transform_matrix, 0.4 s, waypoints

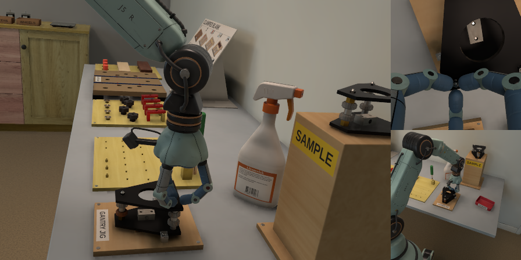R 454 -243 70, 0 0 -100, 82 57 0, 10, tips 0 -13 132, 11 6 133, -12 7 133. Base. Camera 204 -803 440, 41 84 -34, 91 -40 10
matrix: -0.567 0.824 -0.002 0.454 0.824 0.567 0.000 -0.243 0.001 -0.001 -1.000 0.070; gripper: 0.010; thumb: 0.000 -0.013 0.132; index: 0.011 0.006 0.133; middle: -0.012 0.007 0.133
base: 0.000 0.000 0.000

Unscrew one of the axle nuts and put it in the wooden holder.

matrix: 0.295 0.956 -0.002 0.454 0.956 -0.295 0.001 -0.243 0.000 -0.002 -1.000 0.070; index: 0.012 0.006 0.133
